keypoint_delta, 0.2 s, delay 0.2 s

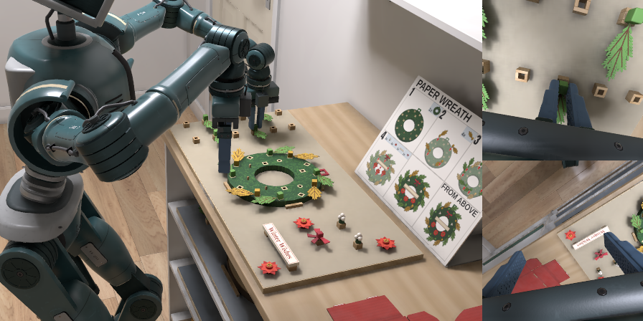R -10 629 1135, 0 100 0, 0 0 100, 110. L 69 888 1763, -2 100 5, 94 0 34, 13. Base. Camera 1778, 2 50 87, 100 -3 0

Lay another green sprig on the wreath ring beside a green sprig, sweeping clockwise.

R500500500 L500482500496499498504500501
